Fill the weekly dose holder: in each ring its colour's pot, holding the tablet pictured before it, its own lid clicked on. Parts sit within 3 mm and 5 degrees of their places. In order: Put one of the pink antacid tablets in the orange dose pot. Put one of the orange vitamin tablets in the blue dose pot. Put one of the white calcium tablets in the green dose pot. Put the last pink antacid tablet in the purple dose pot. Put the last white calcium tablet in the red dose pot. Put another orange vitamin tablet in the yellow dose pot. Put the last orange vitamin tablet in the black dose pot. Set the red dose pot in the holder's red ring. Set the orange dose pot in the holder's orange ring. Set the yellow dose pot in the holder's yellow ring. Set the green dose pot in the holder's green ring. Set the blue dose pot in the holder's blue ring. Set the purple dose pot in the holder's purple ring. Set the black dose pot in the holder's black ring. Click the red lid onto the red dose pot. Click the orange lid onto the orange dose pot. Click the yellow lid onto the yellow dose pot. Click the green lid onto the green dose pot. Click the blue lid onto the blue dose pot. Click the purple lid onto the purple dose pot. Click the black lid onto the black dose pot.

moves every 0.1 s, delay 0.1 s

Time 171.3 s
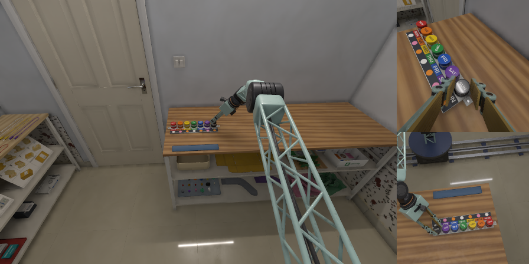C539 R532700542453582534559500581042e564582406

hold
R499509500
R499503500
R499499500
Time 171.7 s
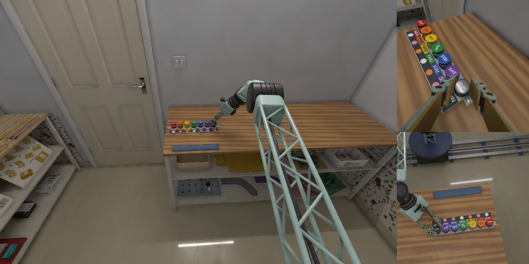C539 R532701541453582534559500581042e564582406

R499496500
R499496500
hold
hold
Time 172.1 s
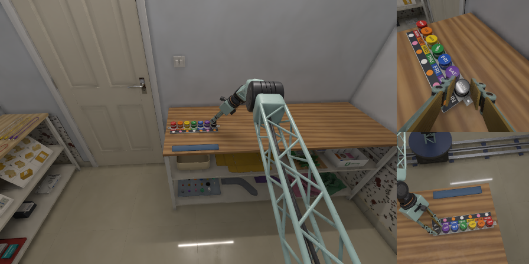C539 R532700541454582534559500581042e563581406

hold
R500502500
R501504500500500500510
R500503500500500500508
R500501500
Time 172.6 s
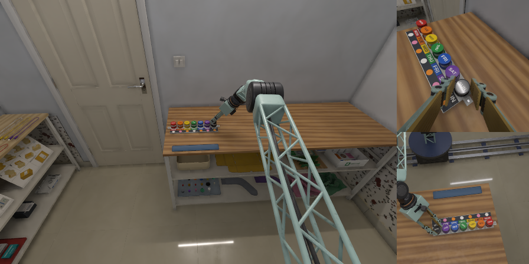C539 R532701541454582534559500581052e563581406

hold
R500499500
R500494500
R500487500
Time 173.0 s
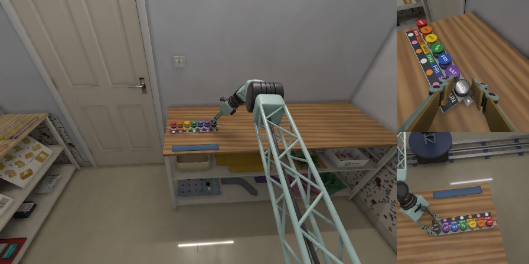C539 R532700541454582534559500581050e564580406

R496482500
R489480499
R474484498
R459490497
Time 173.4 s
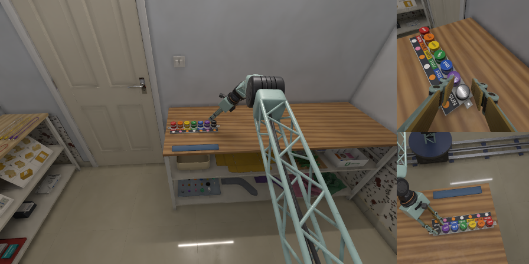C539 R526692541454582534559500581050e560574405

R449496497
R446498496
R445501497
R445502497
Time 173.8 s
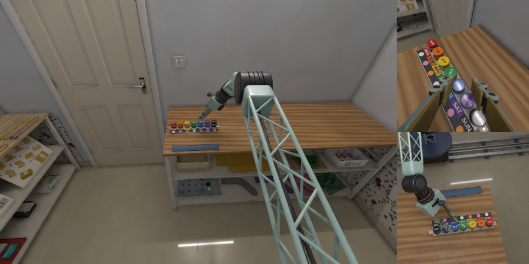C539 R503691539454582534559500581050e546571404

R445503496
R445503496
R447502497
R451503497500500501500
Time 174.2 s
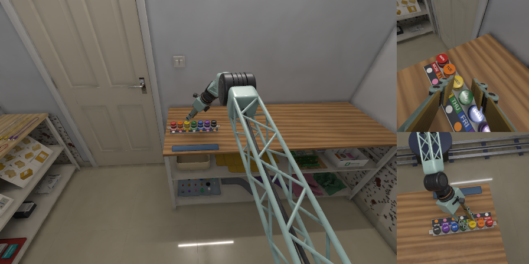C539 R479692538454582534559500581050e532572403

R460503497
R470503498
R481503500
R491504500
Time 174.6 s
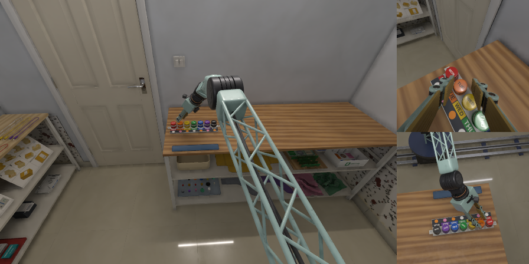C539 R465693537454582534559500581050e524575403

R497504500
hold
hold
hold
R501505500
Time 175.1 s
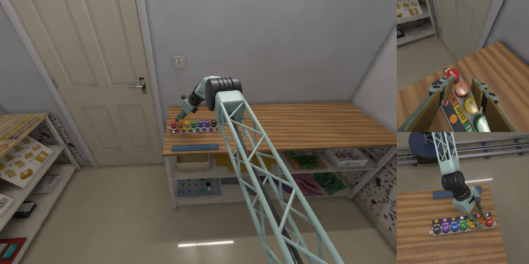C539 R464694537454582534559500581050e523576403

R501510500
R500512500
R500510500
R500507500
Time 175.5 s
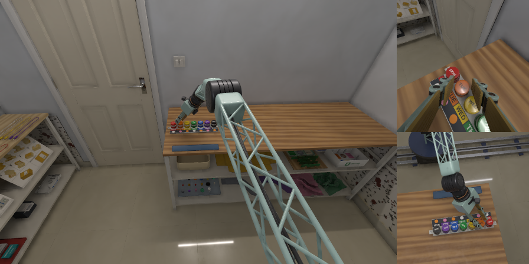C539 R465698537453582533559501581050e523579403

R500505500
R500502500
hold
R500500500500500500482
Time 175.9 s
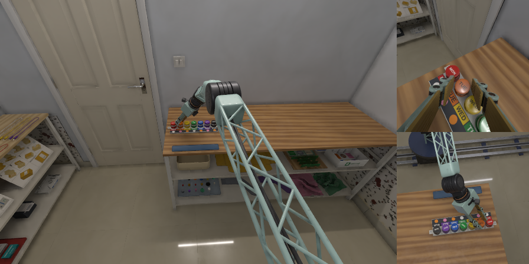C539 R465700537453582534559500581050e523580403

hold
hold
hold
hold
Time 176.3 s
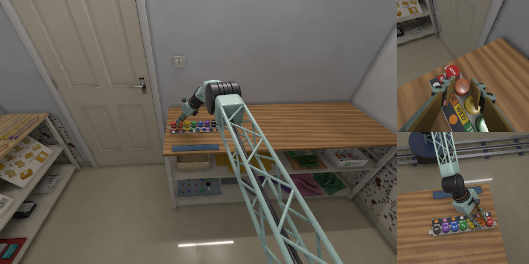C539 R465700537453582534559500581042e523580403

R500499500
R501498500
R501498500
R501498499
hold
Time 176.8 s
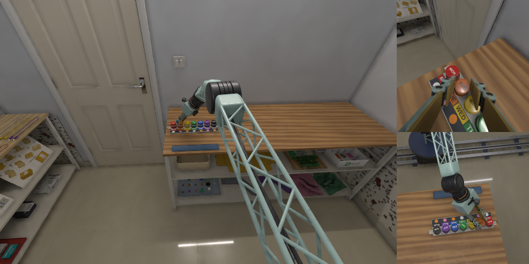C539 R465699536453582534559500581042e524579403

hold
hold
R500502500
R500503500500500500510
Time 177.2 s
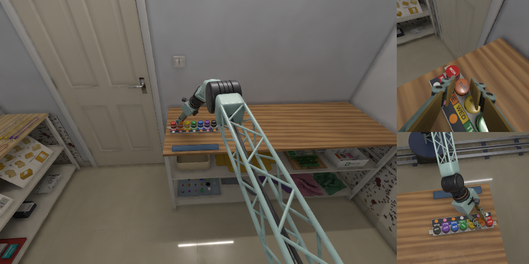C539 R465699536453582534559500581042e524579403

R500503500500500500508
hold
hold
R500500500
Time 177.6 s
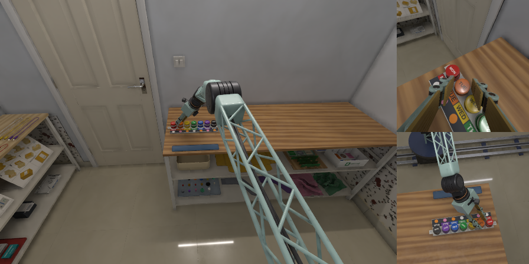C539 R465700536453582534559500581050e524580403

R500494499
R502486497
R506476486
R510470474
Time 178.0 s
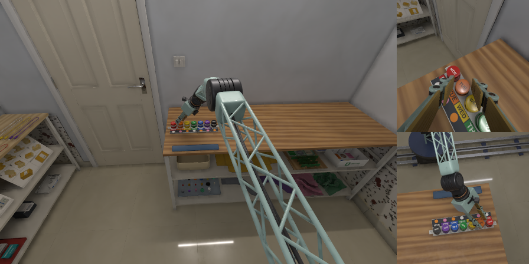C539 R466695534453582534559500581050e524571402

R513468463
R515472459
R513478463
R510483471
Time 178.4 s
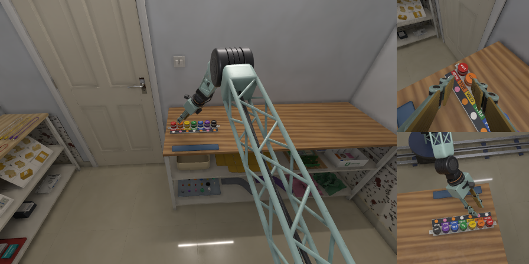C539 R472682518453581536560499580050e527544394

R506489480
R504493488
R501497495
hold
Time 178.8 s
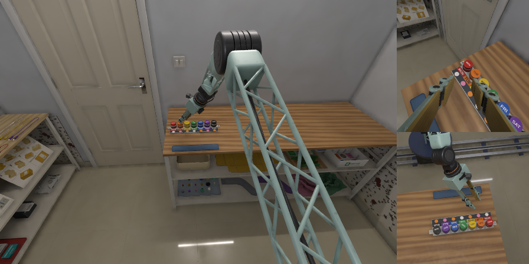C539 R474679512454581535560500580050e529537391

hold
R500501500
hold
hold
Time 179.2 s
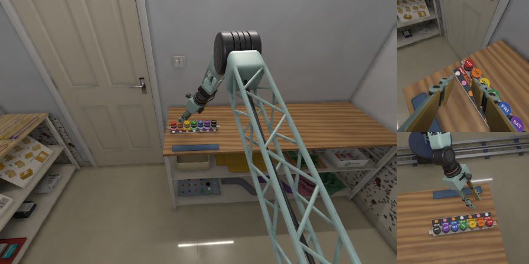C539 R474679512453582534559500581050e529537392

hold
hold
hold
hold
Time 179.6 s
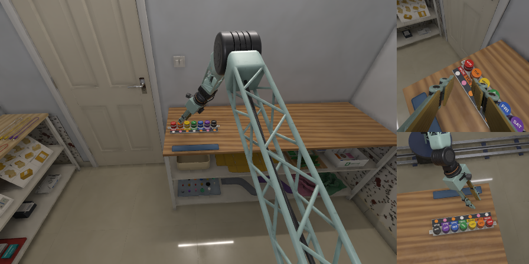C539 R474679512453582534559500581050e529537392

hold
hold
hold
hold
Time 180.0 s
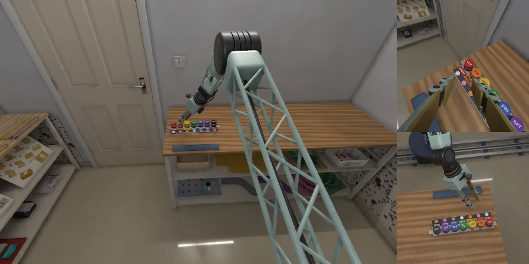C539 R474679512453582534559500581050e529537392

done
